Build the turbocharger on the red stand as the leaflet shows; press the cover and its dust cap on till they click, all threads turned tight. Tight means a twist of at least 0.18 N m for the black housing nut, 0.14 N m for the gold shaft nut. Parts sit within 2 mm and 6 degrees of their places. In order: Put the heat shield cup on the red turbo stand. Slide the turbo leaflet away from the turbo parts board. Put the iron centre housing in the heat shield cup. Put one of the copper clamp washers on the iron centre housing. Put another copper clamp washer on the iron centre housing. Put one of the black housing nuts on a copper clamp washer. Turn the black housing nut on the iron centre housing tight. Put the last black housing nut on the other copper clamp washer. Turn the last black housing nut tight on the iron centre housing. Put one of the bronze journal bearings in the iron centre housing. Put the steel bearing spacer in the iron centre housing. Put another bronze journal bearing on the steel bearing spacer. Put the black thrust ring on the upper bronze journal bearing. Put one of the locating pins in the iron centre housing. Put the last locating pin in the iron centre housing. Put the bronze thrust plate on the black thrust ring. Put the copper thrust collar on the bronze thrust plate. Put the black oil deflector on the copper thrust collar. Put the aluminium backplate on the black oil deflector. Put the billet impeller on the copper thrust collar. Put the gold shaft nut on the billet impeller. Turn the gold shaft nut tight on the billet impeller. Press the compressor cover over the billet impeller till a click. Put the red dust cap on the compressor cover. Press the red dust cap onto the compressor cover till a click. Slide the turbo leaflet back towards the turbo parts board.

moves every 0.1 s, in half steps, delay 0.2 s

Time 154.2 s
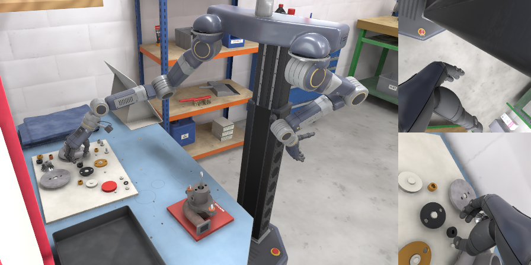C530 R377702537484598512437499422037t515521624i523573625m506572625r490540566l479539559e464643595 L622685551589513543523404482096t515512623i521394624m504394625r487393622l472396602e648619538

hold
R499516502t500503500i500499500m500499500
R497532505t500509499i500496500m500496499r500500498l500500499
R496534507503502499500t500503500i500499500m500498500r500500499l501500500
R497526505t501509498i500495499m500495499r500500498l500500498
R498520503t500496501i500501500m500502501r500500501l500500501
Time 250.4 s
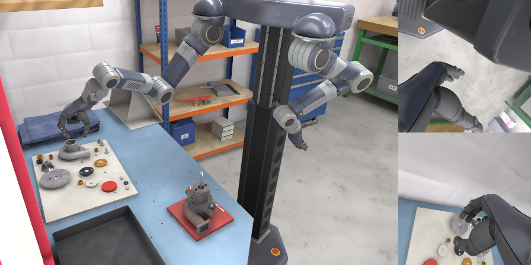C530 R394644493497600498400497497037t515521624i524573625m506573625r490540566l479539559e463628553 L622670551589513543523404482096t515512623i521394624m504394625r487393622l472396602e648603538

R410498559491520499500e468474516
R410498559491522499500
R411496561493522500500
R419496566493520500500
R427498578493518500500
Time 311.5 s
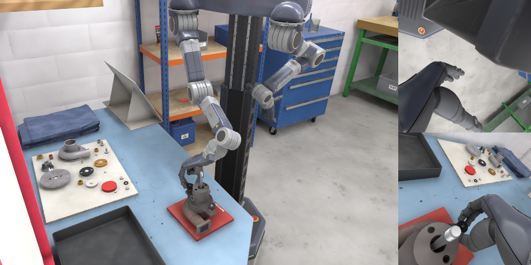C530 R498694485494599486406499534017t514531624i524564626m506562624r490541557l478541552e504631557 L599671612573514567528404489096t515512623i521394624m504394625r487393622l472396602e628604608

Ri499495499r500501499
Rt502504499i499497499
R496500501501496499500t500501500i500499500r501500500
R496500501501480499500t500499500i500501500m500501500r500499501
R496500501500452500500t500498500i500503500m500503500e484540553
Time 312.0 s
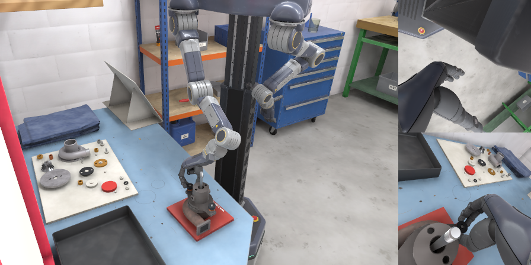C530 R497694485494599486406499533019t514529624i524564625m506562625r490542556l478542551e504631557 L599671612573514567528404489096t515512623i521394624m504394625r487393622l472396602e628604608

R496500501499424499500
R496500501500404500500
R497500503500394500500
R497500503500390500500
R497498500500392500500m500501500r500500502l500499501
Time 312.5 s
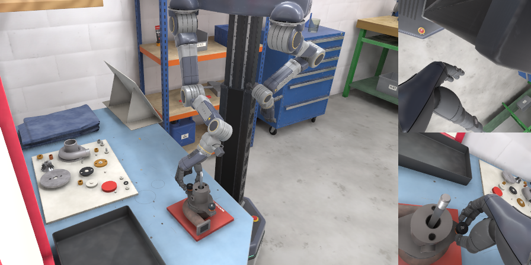C530 R497694485506599487408500461024t514526624i524567625m506565625r490541557l478542551e494644578 L599671612573514567528404489096t515512623i521394624m504394625r487393622l472396602e628604608

R497498497499402499500i500501500m500502500r500498503l500498504
R499498496499410499500r500501504l500499503e464506528
R499500496499416499500t501499500r500500504l501499506
R497500497499424499500m501501500
R499498499499452499500r500500502l501499504
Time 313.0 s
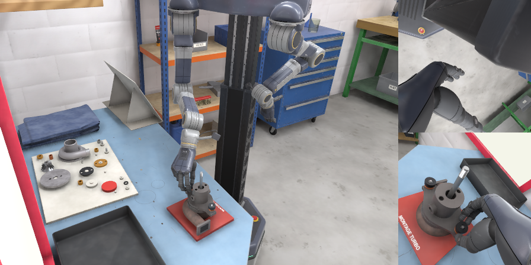C530 R497694485514599497475500403025t514527624i524567625m506567625r490541561l478540555e484648590 L598671612573514567528404489096t515512623i521394624m504394625r487393622l472396602e628604608

Rr500500502l500500502
Rr500500502l500500501
R501500501500500500500r500500502
Rt500503500i500497500m500498501
R500500500500502500500t500504499i500498499m500499500
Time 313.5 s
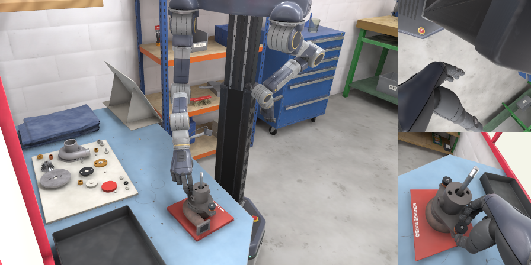C530 R497693485515599499496500400026t515526624i524568625m507567625r490540565l479539559e483647589 L599671612573514567528404489096t515512623i521394624m504394625r487393622l472396602e628604608

R499500501500510500500t501516496i499492498m499493498r500500499l500500499
R500500503500534500500t500502500i500499500m500498500r500500501l500500501
R500500503500562500500t501515496i499493499m500493498r500500499l500500499
R500500503500580500500t504528489i498486496m500488495r500500497l500500497e520500495
R501500504500590500500t505532486i498483494m499486493l501500497e536496480
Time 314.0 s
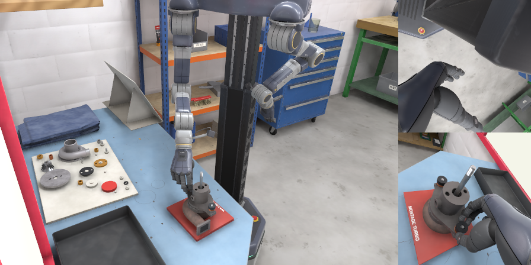C530 R497694485514599496471500404019t514530624i524564625m506563625r491540565l479539559e484648590 L598671612573514567528404489096t515512623i521394624m504394625r487393622l472396602e628604608

R503500503501596501500t505527489i498486495m499489495r500500497l501501497
R503500500501604501500t505524491m499490496r500500497l501501498
R501500501499610501500t506520493i498489496m500491497l500500498
R501500501499612501500t506517495i498491497m500493498r499500497l500500498
R500500500501604501500t506513496i498493498m500495498l500500498
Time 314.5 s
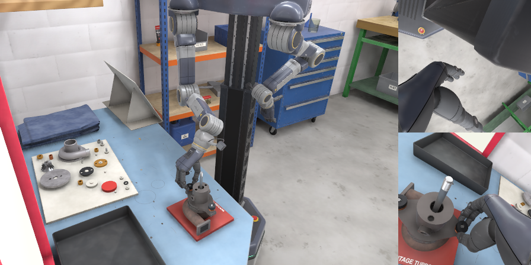C530 R497694485505599485406500467016t513532623i524563625m506562624r491540560l479540555e495644577 L599671612573514567528404489096t515512623i521394624m504394625r487393622l472396602e628604608

R500498500503590500500t506510497i499494498m499497499r500501497l500501498
R499498501501564499500t506509498i499495499m500498499r500501498l500501498
R499498501500530500500t505509498
Rt505512497i499493498m500497499r500501499l500501499
Rl500501499
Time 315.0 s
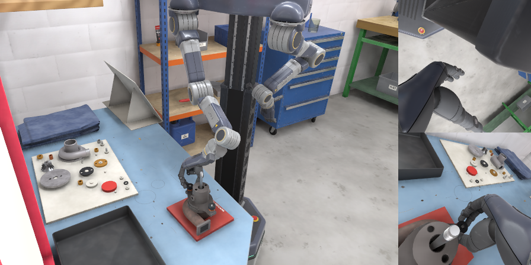C530 R497694485494599486406499534018t515530624i524564625m506562624r490541557l478541552e505631558 L599671612573514567528404489096t515512623i521394624m504394625r487393622l472396602e628604608

R497498500501500499500t504512497r500501499
Rt504511497m500498499r499502499
hold
R497498500500498500500t502506499i499497499m500499500r500501500
R496500501500494500500t500501500i500500501m500499500r501499500
R496500501500476500500t500499500i500502500m500501500
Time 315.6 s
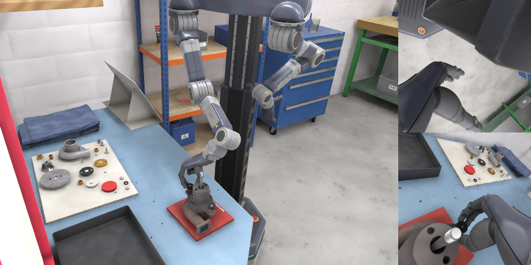C530 R497694485494599486406499535018t515530624i524564625m506562624r490543556l478542551e505631557 L599671612573514567528404489096t515512623i521394624m504394625r487393622l472396602e628604608

R496500501501448499500t500498500i500503500m500503500r500499500
R496500501501422499500t501498500m500503500
R496500501500402500500
R496500501500392500500
R497500503500390500500
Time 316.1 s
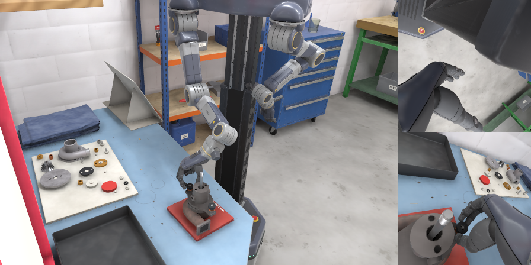C530 R497694485502599486401500488024t515527624i524567625m506565625r490542556l478542551e497642573 L599671612573514567528404489096t515512623i521394624m504394625r487393622l472396602e628604608

R497498500499396499500m500502500r500499504l500499501
R497498497499404499500l501498505
R497500497500410500500e465506527
R499500499500416500500r499501504l500499503
R497500497499426499500r500500504l500500502
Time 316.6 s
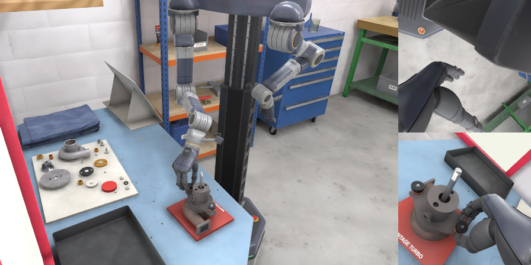C530 R497693485513599494455500411025t515527624i524567625m506567625r490541559l478540554e485648589 L598671612573514567528404489096t515512623i521394624m504394625r487393622l472396602e628604608

R499498499499456499500m500501501
Rr500500502l500500502
R499500501500498500500r500500502
Rl500500502
hold
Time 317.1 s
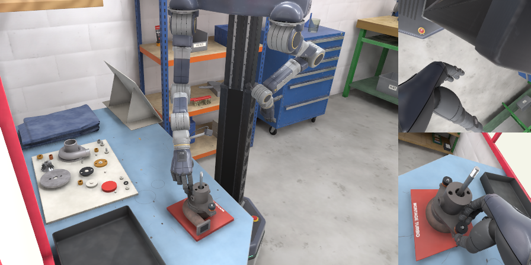C530 R497693485515599500496500400026t515526624i524567625m506568626r490541564l478540557e483648589 L598671612573514567528404489096t515512623i521394624m504394625r487393622l472396602e628604608

Rt500504500i500496500m500495500r500499501l501499502
R500500500500504500500t500509498i499496499m500495498r500499500l501499500
R500500503500512500500t500503500i500497500m500496500r500500501l501499501
R500500503500536500500t501510497i499496499m500496498r500500499l500500499
R500500503500564500500t502519494i499491497m500491496r500500497l500500498
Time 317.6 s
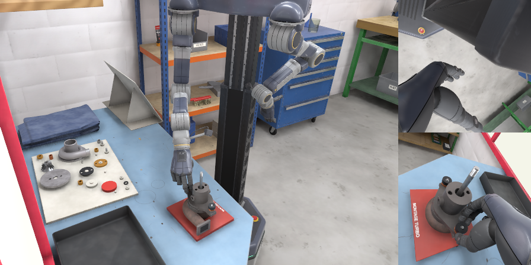C530 R497694485515599499492500400020t515529624i523564625m506564625r490540566l479539559e483648589 L598671612573514567528404489096t515512623i521394624m504394625r487393622l472396602e628604608

R501500504500582500500t503523492i498489496m500490495l501500497e521498494
R500500503500590500500t503520493m500491496r500500497l501501497e536496477
R501500501500596500500m499491497r500500497
R501500501500604500500t503519494m499492497r500500497l500500498
R501500501499610501500r500500497l500500498
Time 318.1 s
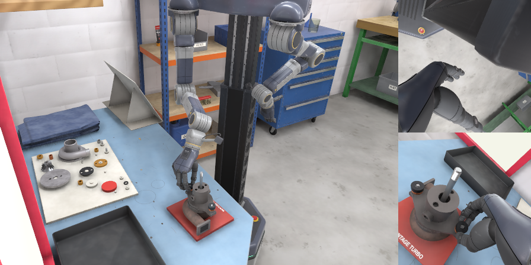C530 R497694485510599489426501433017t514531623i523563625m506563624r490540562l479540556e490647585 L599671612573514567528404489096t515512623i521394624m504394625r487393622l472396602e628604608

R501500501501612501500t503517495m500493498r500500497l500500498
R499500501501604501500t503516495i499491498m500494498l500501498
R499500501500588500500i499492498r500501498l500501498
R499500501500560500500t504515496m500495498
R497500503501526499500t503513496l500501499
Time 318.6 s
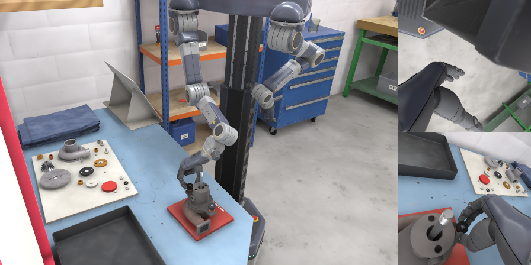C530 R497694485496599485403499524017t514531624i524563625m506562625r491540558l479540553e504634561 L599671612573514567528404489096t515512623i521394624m504394625r487393622l472396602e628604608

Rt503512497i499493498m500496499r499501499l500501499
Rt503511497i499494498
Rt503510497m500497499
R499500501500498500500t501505499i499497499m500499499
R497500500500494500500t499500500i500501500m500501500r501500500
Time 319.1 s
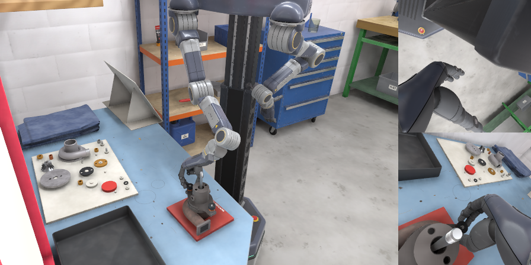C530 R497694485495599486406500534018t515530624i524563625m506562625r490542557l478542551e505631557 L599671612573514567528404489096t515512623i521394624m504394625r487393622l472396602e628604608

R496500501500474500500t500499500i500502500m500502500
R496500501500446500500t500498500i500503500m500503500
R496500501500420500500
R496500501500402500500
R497500503499392499500
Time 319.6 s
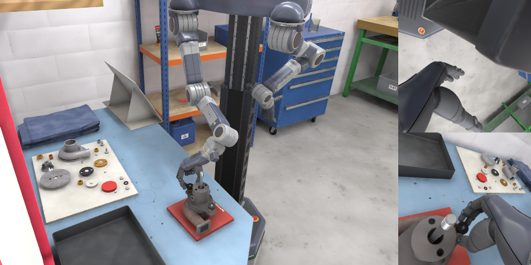C530 R497694485500599486400500496024t515527624i524566625m506565625r491542557l478542551e500639568 L599671612573514567528404489096t515512623i521394624m504394625r487393622l472396602e628604608

R497498503499388499500
R497498500500394500500m500501500r499500503l500500502
R497498497499406499500t500499500i500501500r499499504l500499503e466510545
R499498496499412499500e465504524
R499498496499416499500m501501500r500499506l501498505
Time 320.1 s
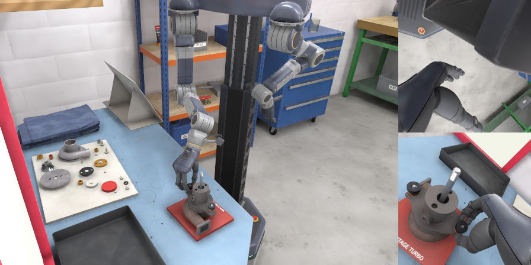C530 R497694485512599493448501414025t515527624i524567625m506566625r490541559l478541553e487647588 L598671612573514567528404489096t515512623i521394624m504394625r487393622l472396602e628604608

R497498497499428499500l500499503
R499498499497460500500r500500504l500500503
R499498499497488500500r500500502l500500502
R499500501500498500500l501499502
Rl500500501
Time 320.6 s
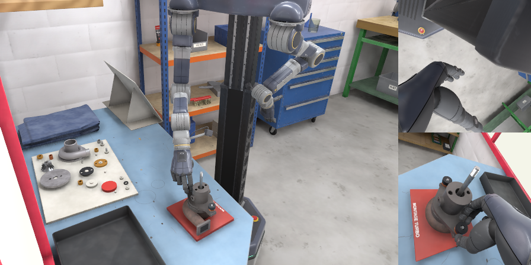C530 R497694485515599499496500400027t515526624i524568625m507567625r490540565l478540558e483647589 L598671612573514567527404489096t515512623i521394624m504394625r487393622l472396602e628604608

Rl500500501
Rt500505500i500496500m500496500
R500500500500504500500
R501500501500514500500t500502500i500498500m500499500
R500500503500540500500t501509498i499498499m500499499r500500499l501500499
R500500503500566500500t502518494i499494498m499495497r500500497l501500497
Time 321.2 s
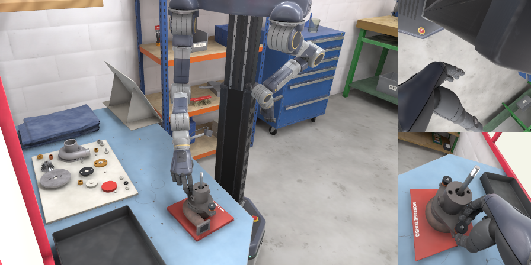C530 R497694485515599499494500400022t514527625i524564625m507564625r490540566l478539559e483648589 L598671612573514567528404489096t515512623i521394624m504394625r487393622l472396602e628604608

R500500503500580500500t503525491i498490497m499491496e521498494
R501498501499586501500t504525490i498489496m499490496r500500497e538496479
R501498501499596501500i498488496r500500497l500500498
R500498500500606500500t504525490i498486495m500489496l501500498
R500498500500610500500t504524491r500500497l501501498
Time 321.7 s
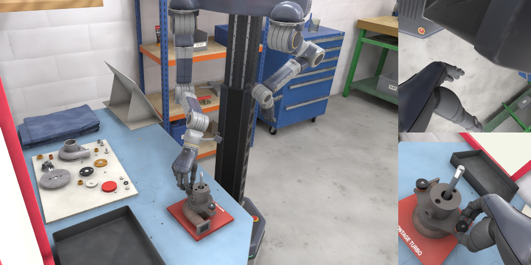C530 R497694485511599490433500426016t514532623i523564625m505563623r490540562l479539557e490647585 L599671612573514567528404489096t515512623i521394624m504394625r487393622l472396602e628604608

R500498500500610500500t504524491i498487496m500490497r500500497l500501498
R499498501501602501500t505522492i498489497m500492497l500500498
R499498501501590501500t505519494i498491498m500493498r500501498l500500498
R499498501501560501500t506517495i498493498m500494498r500501498l500501498
R497498503501526499500t506514496i499494498m500495498
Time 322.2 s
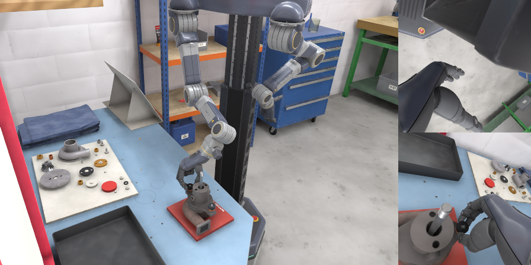C530 R497694485497599485401500516016t512531623i524563625m506562624r490540559l479540553e504634561 L599671612573514567528404489096t515512623i521394624m504394625r487393622l472396602e628604608

Rt506511497i499495498m500496498r499501499
Rt505509498i499496499m501497499l500501499
Rt505509498
R497498503500498500500t502504499i499498500m500499500
R497500503500494500500t499500500i500499500m499500500r501500500l500499501
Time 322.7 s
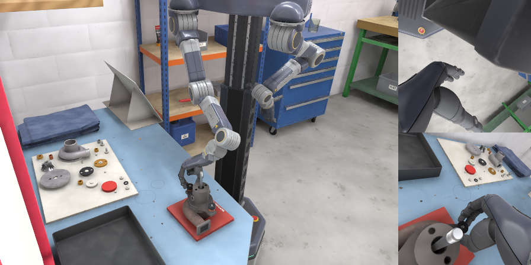C530 R497694485495599486406500534018t513530624i524563625m506563624r490541557l478542551e505631557 L599671612573514567528404489096t515512623i521394624m504394625r487393622l472396602e628604608

R497500503500476500500t499499500i500501500m499501500
R497500503500452500500t500498500i500503500m500503500
R496500501500430500500
R496500501500414500500
R497500503500404500500m500499500
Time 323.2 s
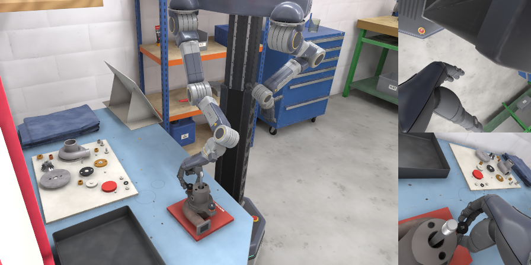C530 R497694485498599485400500508023t513527624i524565625m506565624r491541557l478541552e500639567 L599671612573514567528404489096t515512623i521394624m504394625r487393622l472396602e628604608

R497500503500402500500m500499500
R497498500500410500500m500501500r499499502l501500502
R499498499500424500500t501499500r499499504l501498503
R499498499499450501500i500501500m500502501l501497503
R497498500499478501500t502499500r500501504l501498503
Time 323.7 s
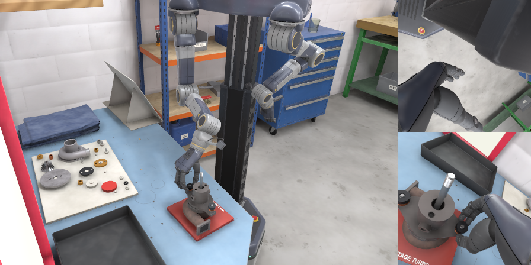C530 R497694485510599490429500429024t513527624i524566625m506566624r490541558l478541553e489647587 L598671612573514567528404489096t515512623i521394624m504394625r487393622l472396602e628604608

R499500501r500500504l500500502
Rr500500504l500500502
Ri500499500m501499500r500500504l500501503
R500500500500502500500t500504500i500496500m501496500
R501500501501506499500
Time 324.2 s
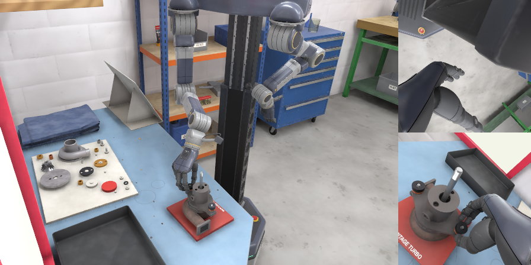C530 R497694485511599491441499419026t515526624i524567625m506567625r490540564l479539557e488647588 L599671612573514567528404489096t515512623i521394624m504394625r487393622l472396602e628604608

R500500503501520499500t500504500m500497500
R500500503500542500500t501503499i500499499m500499499r500500499
R501500501500560500500t501510497i499496498m499496498r500500497l500500498
R503500500500574500500t502514496i499493498m499494497
R501498501499580501500t502514496m499493497r500500497l501500497e545476439
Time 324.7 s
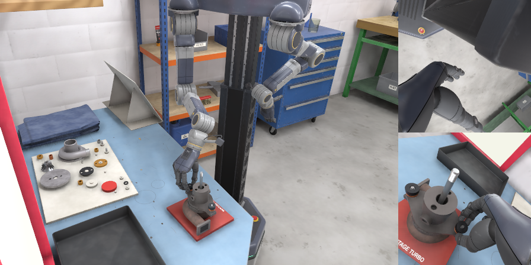C530 R497694485510599489424500434021t514528624i524564625m507564625r490541566l479539559e491646583 L598671612573514567528404489096t515512623i521394624m504394625r487393622l472396602e628604608

R500498503499582501500t503515496i499493498m500492497r500500497
R500498503500576500500t505516495i498493498r500500497l501501498
R500498503500564500500t505513496i498494498m500494498r500500497l500501498
R500498503500544500500r500500497l500500498
Rt506514496i498493498m500493497l500500498
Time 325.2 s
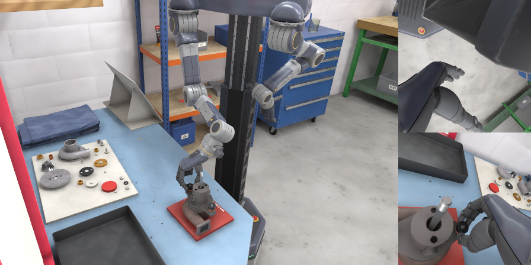C530 R497694485499599485400499501017t512531623i524562625m506563624r490541561l479540555e502638566 L599671612573514567528404489096t515512623i521394624m504394625r487393622l472396602e628604608

Rt505515495i498492497r500501497l500501498
Rt505516495l500501498
Rt504515496
Rt502507498i499496499m500497499r500499500
Rt500499500i500500501m500501500r500499501l500499501
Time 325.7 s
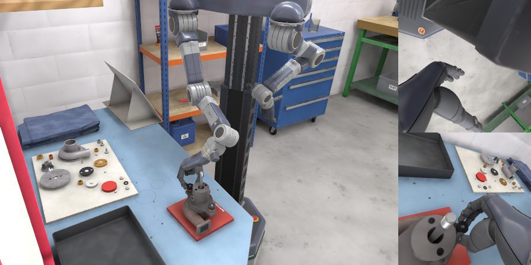C530 R497694485497599485401499514017t514530623i524563625m506562624r490541557l478541552e503636563 L599671612573514567528404489096t515512623i521394624m504394625r487393622l472396602e628604608

Rt500499500i500502500m500502500
Rt500498500i500503500m500503500
R499498501t500498500
hold
Ri500501500m500501500
Rt501500500i500501500m500501500r500500502l501500502
Rt501499500i500502500m500502500r500500504l501499504
R500500503500496500500r500499503
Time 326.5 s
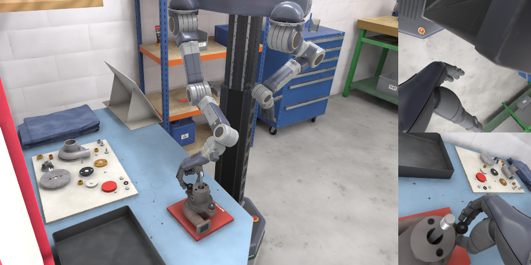C530 R497694485497599485401499514025t513527624i524566625m506566624r490540558l478540553e503636564 L599671612573514567528404489096t515512623i521394624m504394625r487393622l472396602e628604608

R500500503500476500500t501499501m500502501r500500502l500499504
R499500501500450500500t501499501r500500502l500500503
R496500501500428500500r500500502l500500502
R496500501499412499500r500500502l500500501
R497498503499412499500r500500502l500500501
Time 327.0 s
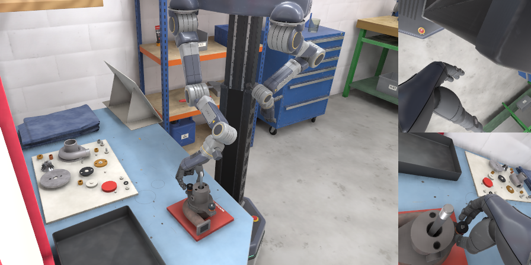C530 R497694485501599486401499488028t515525624i524568625m506569625r491540563l479539558e498642573 L599671612573514567528404489096t515512623i521394624m504394625r487393622l472396602e628604608

R499498501500422500500
R497498500500446500500r499500502
R497498500499478501500
R500500500499496501500
hold
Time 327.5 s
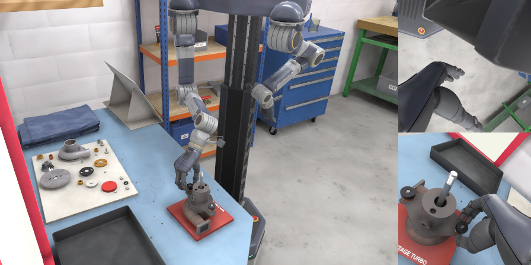C530 R497694485510599489429500429028t515525625i524568625m506569625r490540566l478539560e490647586 L598671612573514567528404489096t515512623i521394624m504394625r487393622l472396602e628604608

Rt500502500m500499500
Rt500506500i500496500m500495500
R497502503m500495500
Rt500505500i500496500m500495500
Rt500500499i500495500m500495500
